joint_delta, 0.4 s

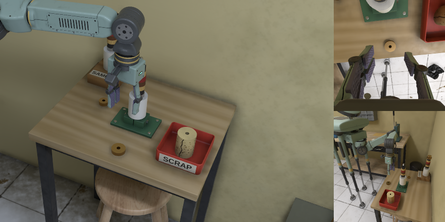R joints -45 111 78 107 67 95 106, 669 -98 160, 1 0 -100, 15 -99 0, 58. Torso joints 560. Camera -56 -686 920, 66 41 -64, 59 -80 10

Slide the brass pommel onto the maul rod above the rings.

R493461581591561416398500
